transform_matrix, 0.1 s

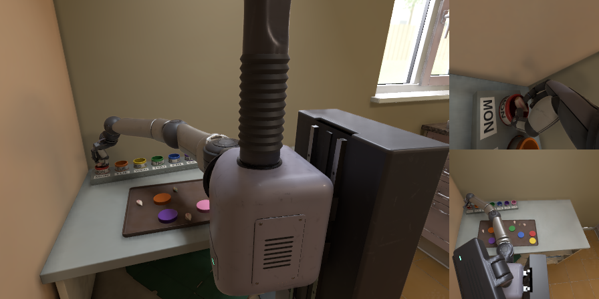R 487 -659 50, 0 0 -100, 79 -61 0, 7, tips 15 25 91, 15 51 92, 5 37 57, -9 35 50. Base. Camera 168 335 461, -17 -92 -35, -98 18 0
matrix: 0.615 0.789 0.000 0.487 0.789 -0.615 -0.003 -0.659 -0.002 0.002 -1.000 0.050; gripper: 0.007; thumb: 0.015 0.025 0.091; index: 0.015 0.051 0.092; middle: 0.005 0.037 0.057; ring: -0.009 0.035 0.050
base: 0.000 0.000 0.000

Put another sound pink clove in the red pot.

matrix: 0.615 0.789 0.001 0.487 0.789 -0.615 -0.003 -0.659 -0.002 0.002 -1.000 0.052; gripper: 0.009; thumb: 0.015 0.023 0.091; index: 0.015 0.054 0.091
